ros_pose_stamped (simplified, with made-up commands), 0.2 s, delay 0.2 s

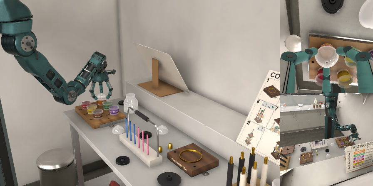R 386 381 79, 0 1 -100, -1 -100 -1, 52, tips 0 -33 152, 30 17 152, -31 18 152. Base. Camera 368 -1299 736, 13 92 -36, 99 -15 -3
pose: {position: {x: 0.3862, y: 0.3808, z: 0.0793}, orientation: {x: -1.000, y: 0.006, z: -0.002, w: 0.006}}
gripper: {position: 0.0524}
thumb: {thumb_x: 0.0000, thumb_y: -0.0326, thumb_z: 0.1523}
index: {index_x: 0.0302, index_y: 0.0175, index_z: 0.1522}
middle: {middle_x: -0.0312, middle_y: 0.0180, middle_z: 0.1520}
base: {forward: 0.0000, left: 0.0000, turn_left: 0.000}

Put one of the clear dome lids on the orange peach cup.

pose: {position: {x: 0.3861, y: 0.3808, z: 0.0793}, orientation: {x: -1.000, y: 0.006, z: -0.002, w: 0.006}}
gripper: {position: 0.0540}
thumb: {thumb_x: 0.0000, thumb_y: -0.0337, thumb_z: 0.1523}
index: {index_x: 0.0314, index_y: 0.0181, index_z: 0.1523}
middle: {middle_x: -0.0323, middle_y: 0.0186, middle_z: 0.1521}
